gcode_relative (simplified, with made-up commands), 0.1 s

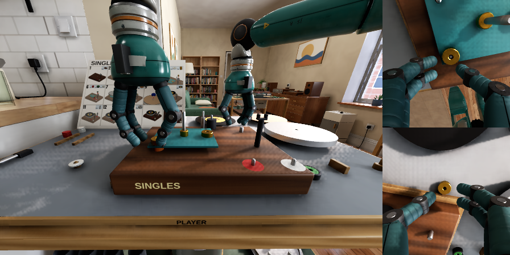R 596 -146 66, 1 -1 -100, 27 -96 1, 30, tips 0 -24 146, 12 23 147, -12 23 147. L 402 75 90, 0 0 -100, -27 -96 0, 27, tips 0 23 146, 12 -21 146, -12 -21 147. Base. Head 0 19. Camera 192 0 178, 95 0 -32, 0 -100 0

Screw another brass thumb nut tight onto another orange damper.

T1 G91 G1 X-0.1 Y-0.5 Z-0.1 A0.0 B0.0 C0.0 S30.2
T2 G91 G1 X4.5 Y-7.9 Z0.1 A0.0 B0.0 C0.0 S25.6
